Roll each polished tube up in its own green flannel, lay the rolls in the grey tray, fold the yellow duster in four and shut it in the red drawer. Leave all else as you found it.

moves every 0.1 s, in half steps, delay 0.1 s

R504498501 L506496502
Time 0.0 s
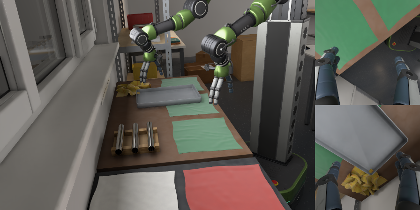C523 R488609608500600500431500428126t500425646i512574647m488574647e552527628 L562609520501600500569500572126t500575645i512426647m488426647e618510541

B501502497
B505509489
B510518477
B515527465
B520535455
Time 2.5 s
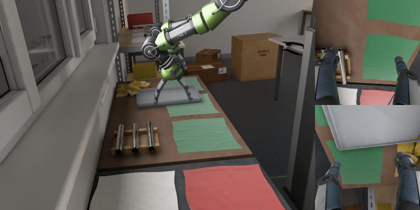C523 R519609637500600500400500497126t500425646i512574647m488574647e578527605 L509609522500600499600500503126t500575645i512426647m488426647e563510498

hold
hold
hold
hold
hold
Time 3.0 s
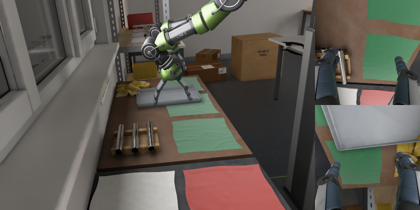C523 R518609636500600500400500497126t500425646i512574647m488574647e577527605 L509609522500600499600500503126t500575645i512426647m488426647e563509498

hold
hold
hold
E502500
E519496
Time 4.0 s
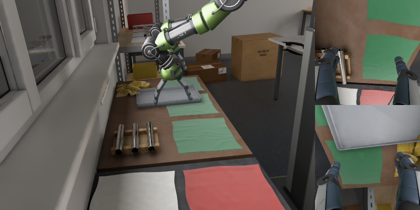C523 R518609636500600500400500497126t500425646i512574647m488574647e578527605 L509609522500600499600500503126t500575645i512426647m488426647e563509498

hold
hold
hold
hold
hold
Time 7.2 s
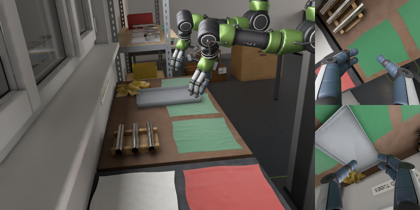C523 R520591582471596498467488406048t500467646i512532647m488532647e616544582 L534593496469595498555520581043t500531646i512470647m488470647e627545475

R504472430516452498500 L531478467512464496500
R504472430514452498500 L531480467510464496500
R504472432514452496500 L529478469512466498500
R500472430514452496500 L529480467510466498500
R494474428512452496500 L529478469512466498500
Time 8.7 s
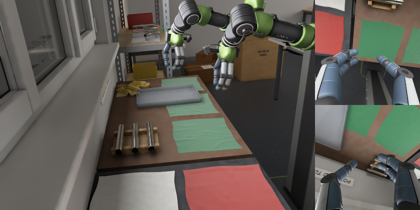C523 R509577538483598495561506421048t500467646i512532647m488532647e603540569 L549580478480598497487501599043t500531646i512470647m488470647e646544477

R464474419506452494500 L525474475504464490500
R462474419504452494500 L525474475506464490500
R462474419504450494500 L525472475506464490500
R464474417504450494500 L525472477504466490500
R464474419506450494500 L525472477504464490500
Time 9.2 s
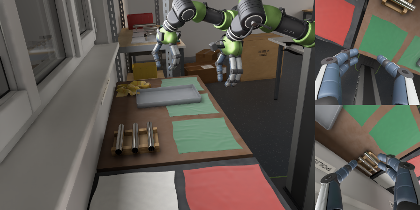C523 R502572522490599495583506445048t500467646i512532647m488532647e593535561 L553575473487599496464499593043t500531646i512470647m488470647e648544478

R464474419506450494500 L525472477504464490500
R464474419506450494500 L525472477504464492500
R464474419506452494500 L525474477504464492500
R462474419506452494500 L525474477504464490500
R464474419504452494500 L525474477504466490500
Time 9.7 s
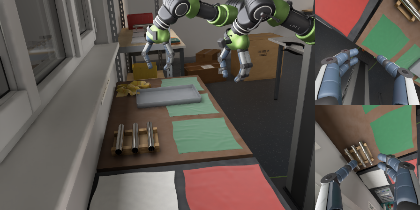C523 R495568506496600497597503475048t500467646i512532647m488532647e584527552 L558570469494600497442499582043t500531646i512470647m488470647e650543480

R466476425504454494500 L523474477504468490500
R472478435504460494500 L521478479504472492500
R477482449502468496500 L516482484504478494500
R485486466502478498500 L512486490502484496500
R493492480 L508490496500490498500
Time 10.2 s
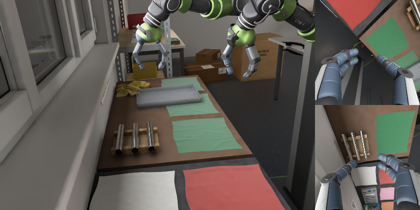C523 R489564493500600500600500500048t500467646i512532647m488532647e576517545 L561566464499600500429500570043t500531646i512470647m488470647e650543481

R498494492500494500500 L506494500
hold
R502498502
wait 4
R504496504
L504498504
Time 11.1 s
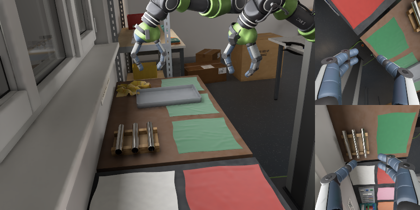C523 R488564492500600500600500503048t500467646i512532647m488532647e575516544 L562566464500600500427500568043t500531646i512470647m488470647e650543481

hold
hold
hold
hold
R502504502 L502504502
R502514502e500516500 L502514502e496516498
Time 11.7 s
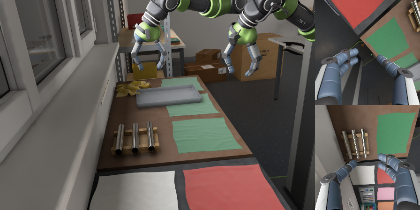C523 R489564492500600500600500503048t500467646i512532647m488532647e575517544 L562566464500600500427500568043t500531646i512470647m488470647e650543481

R502528504e500530500 L502528502e496532498
R504542504e500546500 L504542502e496548498
R502556502e500554500 L502554502e498554500
R502568502e500558500 L502568502e502556500
R502566502e500558500 L502568502e502558500
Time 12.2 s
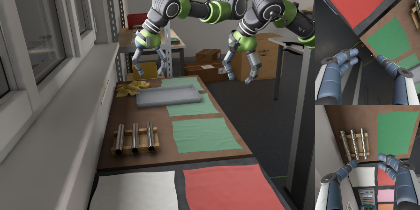C523 R489572492500600500600500503048t500467646i512532647m488532647e575525544 L562574464500600500427500568043t500531646i512470647m488470647e650551481

R502562502e500558500 L502562502e500558500
R502556502e500558500 L502558502e498558500
R502556502e500558500 L502556502e498558500
R502558502e500558500 L502558502e498558500
R502556502e500558500 L502556502e498558500
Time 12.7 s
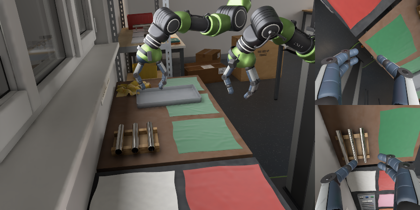C523 R489586492500600500600500503048t500467646i512532647m488532647e575536544 L562588464500600500427500568043t500531646i512470647m488470647e651562481

R502556502e500558500 L502556502e498558500
R502556502e500558500 L502556502e498558500
R502556502e500558500 L502556502e498558500
R502556502e500558500 L502556502e498558500
R502554502e498558500 L502556502e498558500
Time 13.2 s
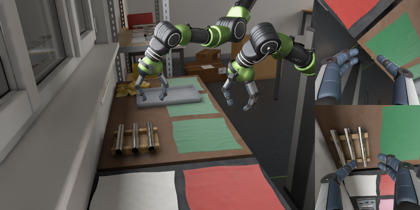C523 R489596492500600500600500503048t500467646i512532647m488532647e575547544 L562598464500600500427500568043t500531646i512470647m488470647e651574481

R502554502e498558500 L502556502e498560500
R502556502e498558500 L502556502e498560500
R502558502e500558500 L502558502e498560500
R502556502e500558500 L502556502e498560500
R502550502e498558500 L502550502e494560498
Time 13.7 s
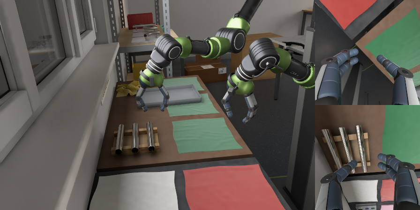C523 R489607492500600500600500503048t500467646i512532647m488532647e575559544 L562609464500600500427500568043t500531646i512470647m488470647e651585481

R502538502e498552500 L502538502e492554498
R502524502e498536500 L502524502e492538498
hold
hold
hold
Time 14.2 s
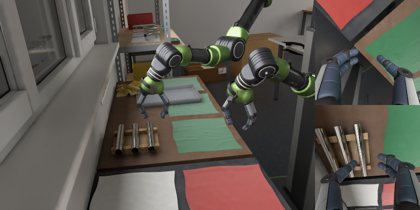C523 R489612492500600500600500503048t500467646i512532647m488532647e575565544 L562614464500600500427500568043t500531646i512470647m488470647e650592481

hold
R500504500i500499500m500499500
R494510498t500506499i500495499m500495499
R488520496t500503500i500497500m500497500
R480528491t500508499i500494499m500494499
R476536489t500500501i500500501m500500501
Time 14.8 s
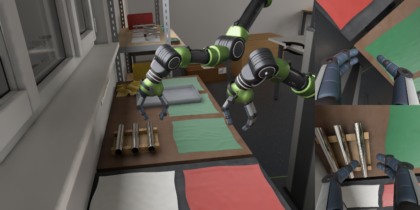C523 R487615491500600500600499503040t500471645i512528646m488528646e574564543 L562614464500600500427500568043t500531646i512470647m488470647e650592481

R476542489t500499500i500501500m500501500
R480544491500498502500
R488544496
R494542500
R500540502
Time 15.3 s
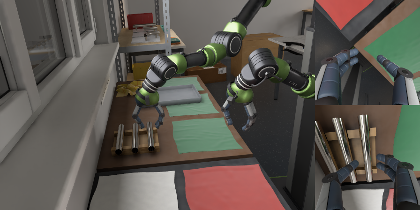C523 R483623490500600501600500504042t500470645i512529646m488529646e570559541 L562614464500600500427500568043t500531646i512470647m488470647e650592481

R500536502
R502530502
R502524502
R502516502
hold
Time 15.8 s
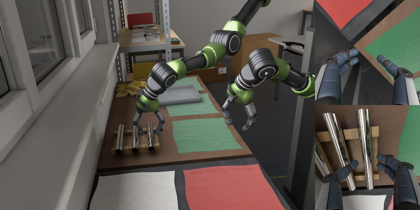C523 R483629490500600500600500504042t500470645i512529646m488529646e569557540 L562614464500600500427500568043t500531646i512470647m488470647e650592481

hold
hold
R502500502
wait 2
Rt500504500i500496500m500496500
Ri500495500m500495500
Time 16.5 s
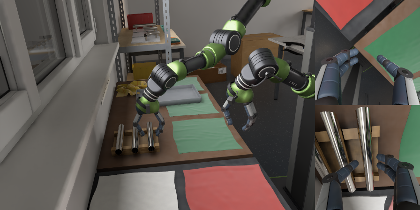C523 R483630490500600500600500504042t500470645i512529646m488529646e569557540 L562614464500600500427500568043t500531646i512470647m488470647e650592481

Rt500504500
Rt500504500i500495500m500495500
Rt500504500i500495500m500495500
Rt500504500i500495500m500495500
Rt500504500i500495500m500495500
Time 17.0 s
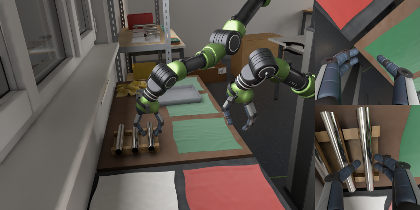C523 R483630490500600500600500504028t500477645i512522646m488522646e569557540 L562614464500600500427500568043t500531646i512470647m488470647e650592481

Rt500504500i500495500m500495500
Rt500504500i500495500m500495500
Rt500504500i500501500m500501500
Rt500499500i500499500m500499500
Rt500504498i500495498m500495498
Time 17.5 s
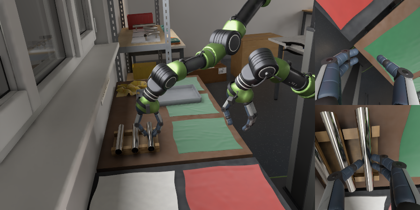C523 R483630489500600500600500504020t500481645i512518647m488518647e569557540 L562614464500600500427500568043t500531646i512470647m488470647e650592481

hold
Rt500505499
Rt500504499i500497499m500497499
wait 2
Rt500502500i500498500m500498500
Rt500499500i500499500m500499500
Rt500498500i500501500m500501500
Rt500497500i500503500m500503500
Rt500496500i500504500m500504500
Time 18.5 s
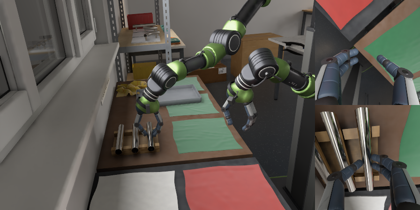C523 R483630490500600500600500504021t500480645i512518646m488518646e569557540 L562614464500600500427500568043t500531646i512470647m488470647e650592481

Rt500496500i500504500m500504500
Ri500504500m500504500
Rt500498500i500503500m500503500
hold
hold
R502500502i500501500m500501500
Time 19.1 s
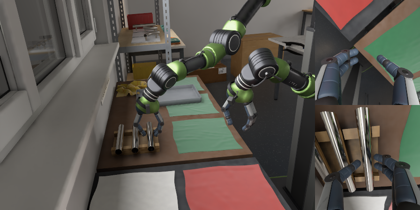C523 R483630490500600500600500504031t500476645i512523647m488523647e569557540 L562614464500600500427500568043t500531646i512470647m488470647e650592481

R502506502
R502510502
R502514502
R502512502
hold
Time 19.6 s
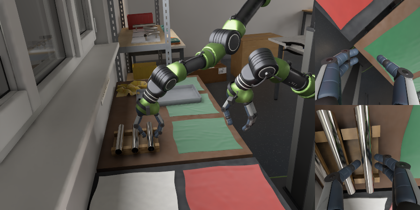C523 R483632489500600500600500504031t500475645i512524647m488524647e568556540 L562614464500600500427500568043t500531646i512470647m488470647e650592481

hold
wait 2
Rt500504500i500495500m500495500
hold
Rt500504500i500495500m500495500
R504498502t500504500i500495500m500495500
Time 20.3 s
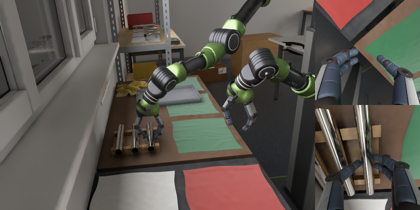C523 R483633489500600500600500504025t500478645i512520647m488520647e568556540 L562614464500600500427500568043t500531646i512470647m488470647e650592481

Rt500499500i500495500m500495500
Rt500502499i500498499m500498499
Rt500509497i500494498m500494498
Rt500516494i500491496m500491496
Rt500516494i500489496m500489496
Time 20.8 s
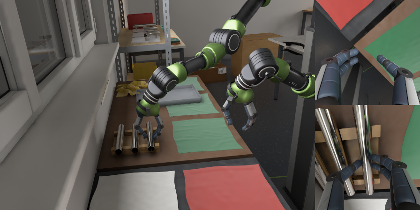C523 R483633489500600500600500504021t500480645i512518647m488518646e568556540 L562615464500600500427500568043t500531646i512470647m488470647e650592481

R502498502i500488496m500488496
hold
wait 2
R502494502
R502488502
R502478502
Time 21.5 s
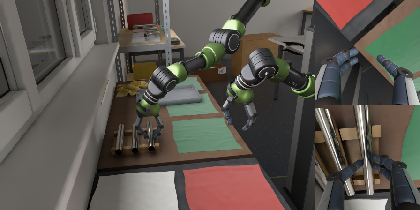C523 R483633489500600500600500504020t500481644i512518646m488518646e568556540 L562615464500600500427500568043t500531646i512470647m488470647e650592481

R502468502
R502458502498502500500
R504452502
R514452504
R526454505
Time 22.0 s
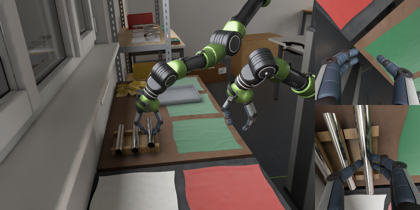C523 R483626489500600500600500503020t500481644i512518646m488518647e570559541 L562614464500600500427500568043t500531646i512470647m488470647e650592481

R546460507
R566468510
R588478515
R606488515
R620498518
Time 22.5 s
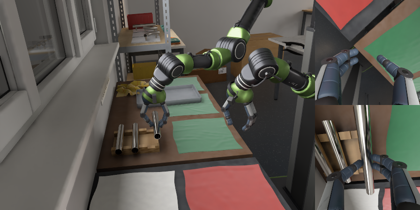C523 R493620491500600499600500503020t500481644i512518646m488518646e581571546 L562615464500600500427500568043t500531646i512470647m488470647e650592481

R626506518
R630512518
R631516520
R631518520
R631520520
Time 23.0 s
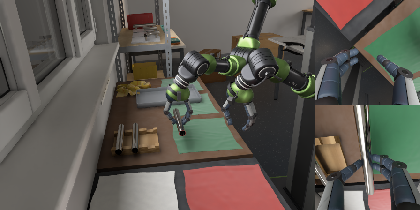C523 R520622494499600499600501503020t500481644i512518646m488518647e598583554 L562615464500600500427500568043t500531646i512470647m488470647e650592481

R626520518
R618524517
R602528515
R586534513
R566536510
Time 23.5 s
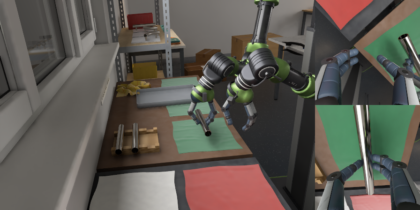C523 R540627497499600499600501503020t500481644i512518646m488518647e612590564 L562614465500600500427500568043t500531646i512470647m488470647e650592481

R548534507
R532528505
R520522505
hold
hold
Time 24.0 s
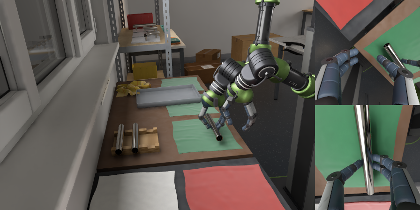C523 R548633498500600500600500503020t500481644i512518646m488518647e616591567 L562614465500600500427500568043t500531646i512470647m488470647e650592481

hold
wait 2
R502500502
R502502502
R502506500
R502506500
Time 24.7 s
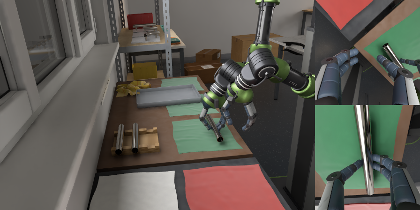C523 R548634498500600500600500503020t500481644i512518646m488518647e616591567 L562614465500600500427500568043t500531646i512470647m488470647e650592481

R502506500
R502504502
R502506502t500513496i500487495m500487495
R502506502
R502506502
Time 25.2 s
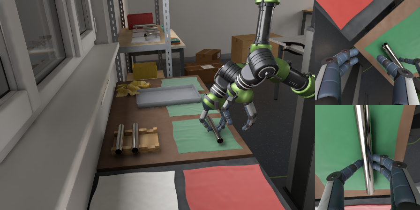C523 R548635498500600500600500503020t500481644i512518646m488518646e617591567 L562614465500600500427500568043t500531646i512470647m488470647e650592481

R502506502
R502506502
R502506502
R502506500
R502506500
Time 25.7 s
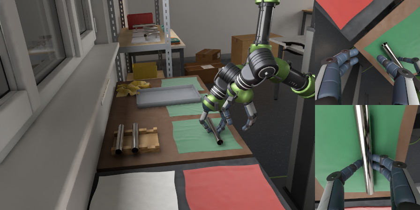C523 R548637498500600500600500503020t500480645i512517646m488517646e617592568 L562614465500600500427500568043t500531646i512470647m488470647e650592481

R502506500
R502504502t500515494i500488496m500488496
R502498502
hold
hold
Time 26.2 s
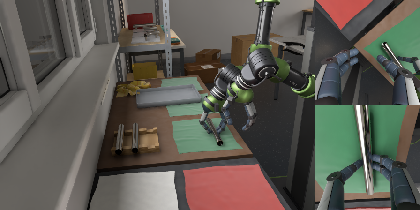C523 R548638498500600500600500503020t500481644i512517646m488517646e617592568 L562615465500600500427500568043t500531646i512470647m488470647e650592481

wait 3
Ri500488496m500488496
Rt500510496i500493497m500493497
Rt500499499i500502499m500502499
Rt500492501i500509500m500509500
Rt500490501i500510500m500510500
Rt500491502i500509501m500509501
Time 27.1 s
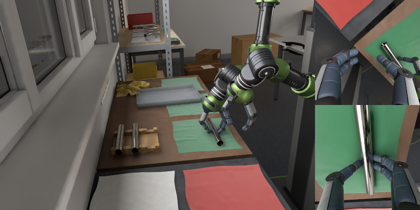C523 R548638498500600500600500503028t500477645i512522646m488522646e617592568 L562614465500600500427500568043t500531646i512470647m488470647e650592481

Rt500496501i500504501m500504501
Rt500499500m500501500
hold
R502496500i500501500
R502490500
R502480500
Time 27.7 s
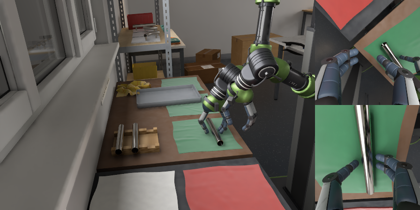C523 R548637498500600500600500503040t500471645i512528647m488528646e617592568 L562615465500600500427500568043t500531646i512470647m488470647e650592481

R502468502
R504460506
R506454512
R513454528
R521458545
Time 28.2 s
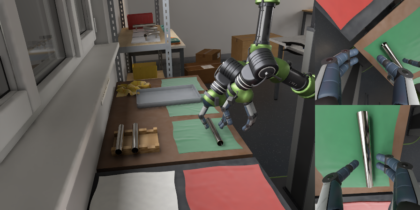C523 R549630499500600499600500503040t500471645i512528647m488528646e617592568 L562614464500600500427500568043t500531646i512470647m488470647e650592481

R532464567
R540468583
R545474597
R549476603
R547478599
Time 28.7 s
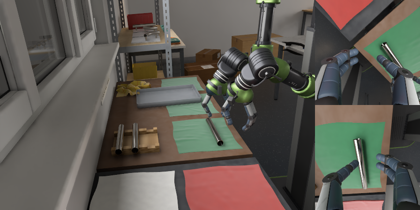C523 R556624515500600499600500503040t500471645i512528647m488528646e625594580 L562614465500600500427500568043t500531646i512470647m488470647e650592481

R541480589
R534484571
R524490553
R515494532
hold
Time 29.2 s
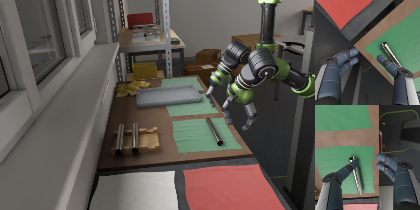C523 R562621528500600499600500503040t500471645i512528647m488528646e634594590 L562614465500600500427500568043t500531646i512470647m488470647e650592481

hold
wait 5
R502500498
hold
hold
hold
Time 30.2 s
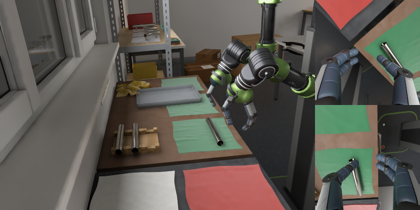C523 R562621528500600500600500503040t500471645i512528647m488528646e634594590 L562614465500600500427500568043t500531646i512470647m488470647e650592481

hold
Rt500494502i500505502m500506502
Rt500480504i500519504m500520504
Rt500465502i500530502m500535502
Rt500464499i500539498m500537499
Ri500530496m500526497
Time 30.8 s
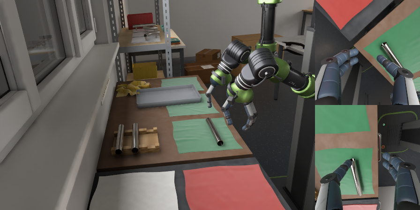C523 R562621528500600500600500503100t500440649i512556650m488558650e634594590 L562614465500600500427500568043t500531646i512470647m488470647e650592481

Rt500485497m500516497
Rm500507498
hold
hold
Lt500506501i500494501m500494501
Lt500519503i500481503m500481503
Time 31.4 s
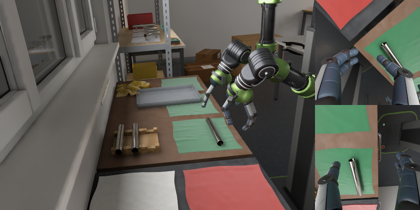C523 R562621528500600500600500503126t500425646i512574647m488574647e634594590 L562614465500600500427500568045t500532646i512469647m488469647e650592481

Lt500531502i500471502m500471502
Lt500536499i500463499m500463499
Li500472497m500472497
Lt500516497m500483497
hold
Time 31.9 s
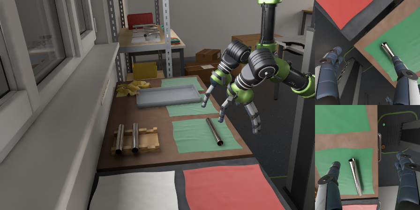C523 R562621528500600500600500503126t500425646i512574647m488574647e634594590 L562614465500600500427500568126t500572646i512428647m488428647e650592481

hold
R502500502500498500500t500503500i500497500m500497500 Lt500497500i500502500m500503500
Rt500512500i500488500m500489500 L502502502t500488500i500511500m500511500
R502502500500496500500m500489500 L502504502500498500500t500488500i500511500m500511500
R502504500500494500500t500510499i500489499m500489499 L502508502500496500500t500489499i500510499m500510499
R502506500500492500500t500510499i500490499m500490499 L502510504500494500500t500489499i500510499m500510499
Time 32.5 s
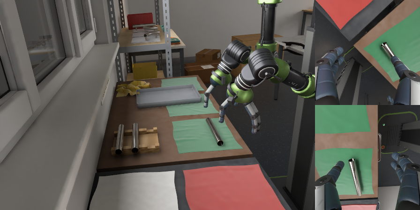C523 R562622528500600500600500505108t500437646i512561647m488562647e634594590 L562615465500600500426500568107t500563646i512438647m488438647e650592481

R500508500500490500500t500511500i500489500m500489500 L502512504500494500500t500489500i500511500m500510500
R500508500500490500500t500512500i500488500m500488500 L502514504500494500500t500488500i500512500m500511500
R500508500500490500500t500512500i500487500m500488500 L504514504500494500500t500487500i500512500m500512500
R502508500500490500500t500511500i500488500m500488500 L504514504500494500500t500488500i500511500m500511500
R502510500500490500500t500512500i500488500m500488500 L504514506500494500500t500488500i500512500m500512500
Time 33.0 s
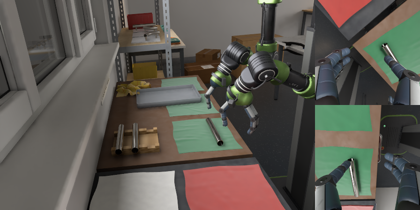C523 R562623528500600500599500511073t500454646i512544646m488545647e635594591 L562618465500600500424500565073t500545645i512455647m488455647e652592481

R502510500500490500500t500512500i500488500m500488500 L502514506500494500500t500488500i500512500m500512500
R502510502500490502500t500512500i500488500m500488500 L502514504500492502500t500488500i500512500m500512500
R500508500500490502500t500512500i500488500m500488500 L502514504t500488500i500512500m500512500
R502508500500490500500i500493500m500492500 L502516504500494500500t500490500i500512500m500512500
R500508500500490500500t500505499i500496499m500496499 L502516504500494500500t500493499i500506499m500506499
